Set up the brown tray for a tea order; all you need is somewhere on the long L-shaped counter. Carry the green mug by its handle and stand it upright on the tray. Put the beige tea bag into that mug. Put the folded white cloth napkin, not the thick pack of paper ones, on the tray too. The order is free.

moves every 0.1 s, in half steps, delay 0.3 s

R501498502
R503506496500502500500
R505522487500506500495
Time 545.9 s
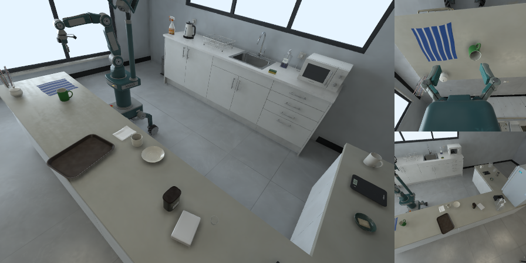C540 R235672676500600501577501436070

R507542477500510500500
R510562466500512500495
R513574458498514501500
R514578455498518501496
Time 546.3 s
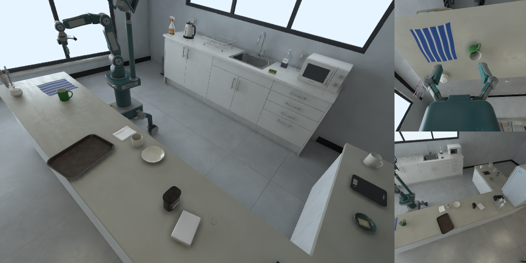C540 R235676674500600501574501433065

R513578454499518498500
R513580454499518498495
R513580454498518501500
R513580454498516501496
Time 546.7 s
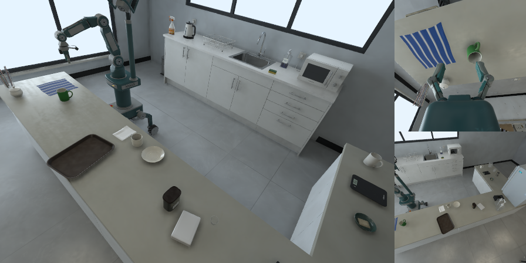C540 R238693664500600501566501425057

R513580454498516501500
R513580454498518501497
R513574458498516501500
R510566462500514500500
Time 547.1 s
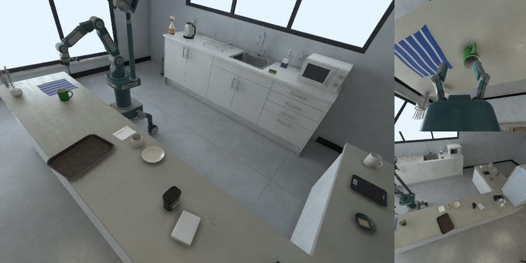C540 R240709654500600501557501418049

R509548472499512498500
R505528482497508499500
R503512492498504501500
R501506497
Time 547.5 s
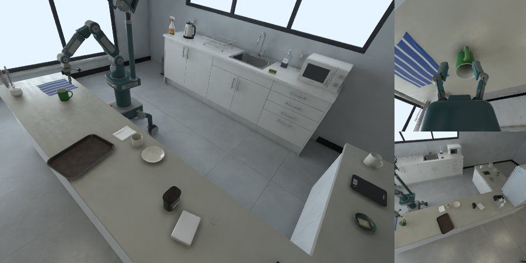C540 R243728643500600501545501411046

hold
hold
hold
hold
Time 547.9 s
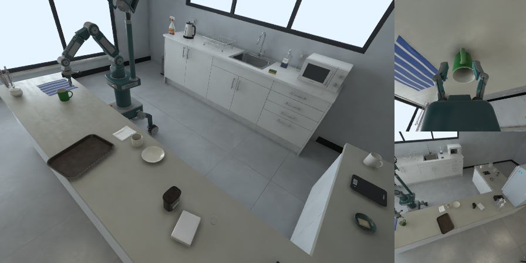C540 R244732641500600500543500410046

hold
R501494506
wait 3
R486514494
R474534483
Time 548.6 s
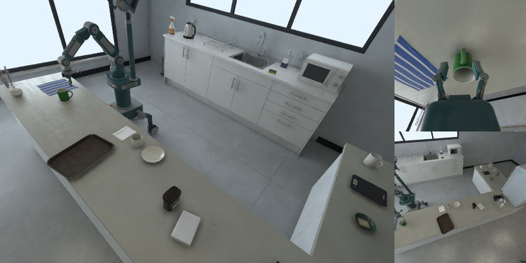C540 R244731642500600500543500410046

R475546485
R481548489
R488542494
R497534499
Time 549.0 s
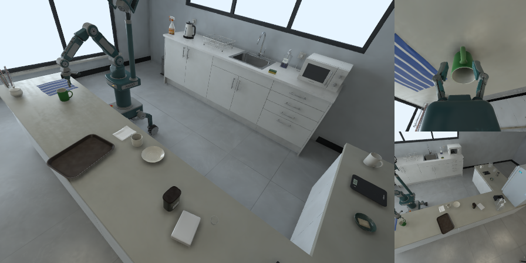C540 R241735640500600500543500410046

R501520502
hold
R499498503
hold
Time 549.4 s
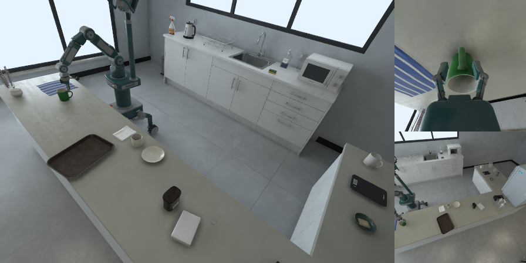C540 R239745638500600500543500410046

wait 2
R500498500500500500489
R499498498500500500460
R500496500500500500460
R501496502500500500469
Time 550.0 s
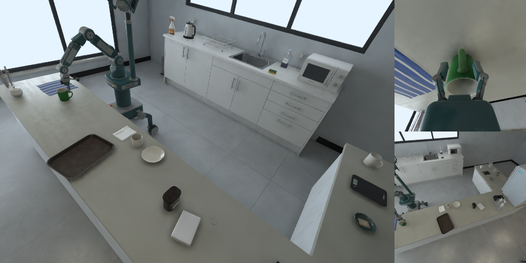C540 R238746638500600500543500410046

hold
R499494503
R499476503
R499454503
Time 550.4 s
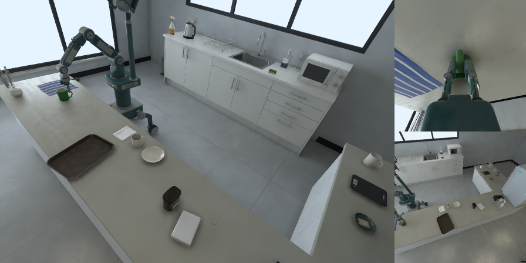C540 R239746637500600501543500410014

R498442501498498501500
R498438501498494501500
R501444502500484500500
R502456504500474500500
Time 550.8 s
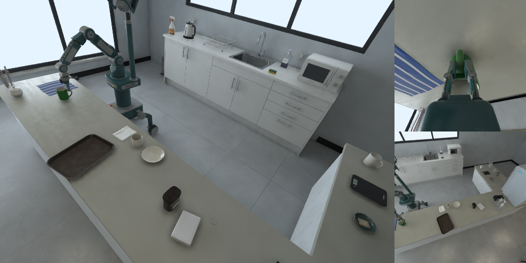C540 R239742637500600501543501410014

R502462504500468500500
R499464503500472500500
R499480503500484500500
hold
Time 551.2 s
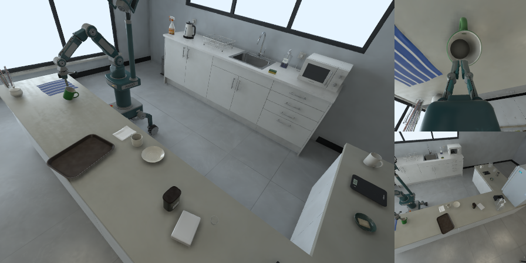C540 R238731637500600500553500415000

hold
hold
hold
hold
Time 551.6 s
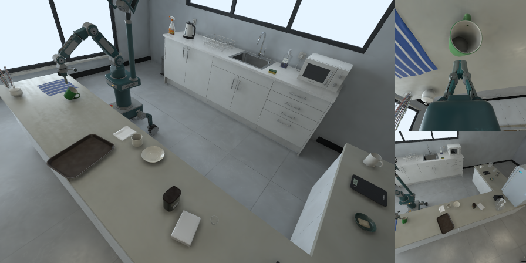C540 R238726637500600500564500423000

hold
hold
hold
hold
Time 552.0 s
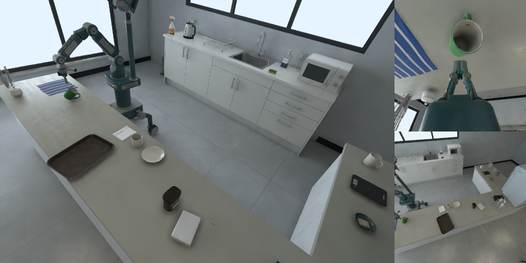C540 R238727637500600500564500423000

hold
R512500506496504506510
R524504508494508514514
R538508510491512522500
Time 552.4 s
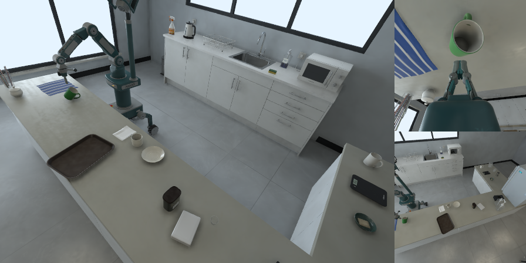C540 R238727637500600500564500423000

R545512511489516528511
R548516512488518530500
R546518513487520528511
R544520512486518527500
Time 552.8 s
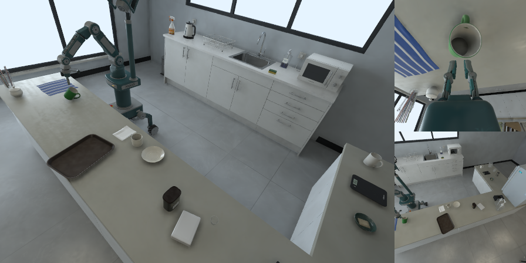C540 R243728638490599496559503420014

R541522511488516526507
R538528510490516525500
R536534510489516523500
R536536510489514523505
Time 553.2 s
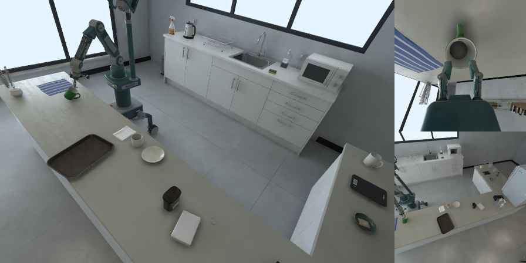C540 R254733640467594490547507412032

R536540511488516526500
R536544510488516526500
R526534508490512520500
R517520507492510515500
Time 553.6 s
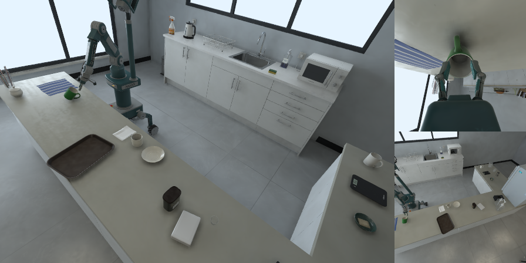C540 R262741642449585487536507407042

R509510505
R504504503498502501503
R502500504500500500503
hold
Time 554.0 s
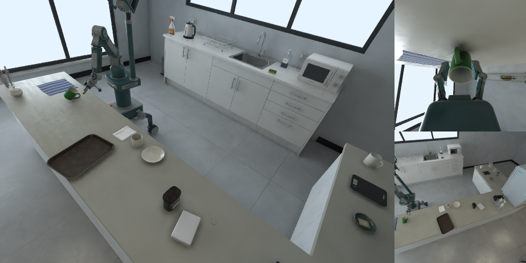C540 R268748643436576487526506404042

R499496503
hold
hold
hold
